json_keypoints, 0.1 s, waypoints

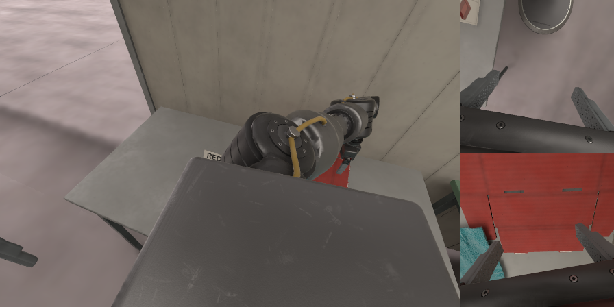R -252 -755 885, 0 0 -100, 0 -100 0, 110. L 317 -15 1325, 0 0 -100, 0 100 0, 110. Base. Head -75 48. Camera 72 -77 1571, 17 -65 -74, -97 -26 0
{"right": {"points": [-251.6, -754.9, 1005.2, -251.9, -690.3, 885.0, -252.1, -820.3, 885.5]}, "left": {"points": [317.4, -14.6, 1444.5, 317.3, 50.5, 1324.5, 317.3, -79.5, 1324.5]}, "base": [0.0, 0.0, 0.000], "head": [-1.309, 0.837]}

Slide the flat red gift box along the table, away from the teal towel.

{"right": {"points": [-252.2, -755.0, 1005.0, -253.1, -690.4, 884.8, -252.0, -820.4, 885.2]}, "left": {"points": [316.4, -14.1, 1444.8, 316.3, 50.9, 1324.8, 316.3, -79.1, 1324.8]}, "base": [-101.5, 0.0, 0.000], "head": [-1.300, 0.838]}
